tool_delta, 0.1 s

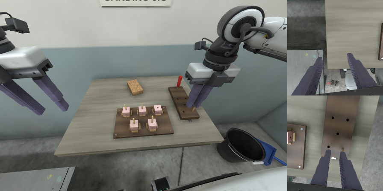R 199 292 253, -1 100 0, 100 1 8, 21. L -280 231 184, 0 100 0, 98 0 21, 57. Base. Head -12 44. Camera 368, 0 69 72, 100 0 0

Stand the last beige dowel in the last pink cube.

R505519504499500500500 L500500500500500500500 B500500500
